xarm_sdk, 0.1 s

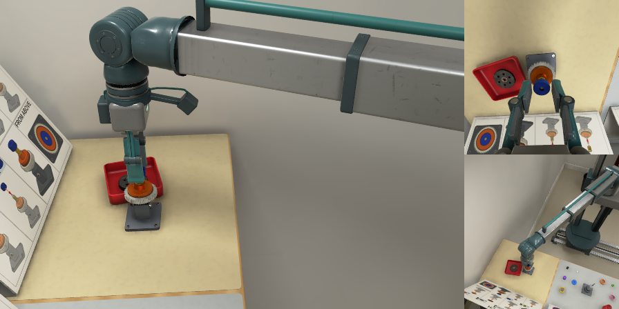R 856 -359 109, 0 0 -100, 4 100 0, 32. Camera 733 430 634, -4 -84 -54, -100 5 -1
arm.set_servo_cartesian([855.7, -358.7, 109.0, 179.8, 0.2, 177.7])
arm.set_gripper_position(283)

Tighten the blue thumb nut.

arm.set_servo_cartesian([855.6, -358.8, 108.9, 180.0, 0.0, 216.7])
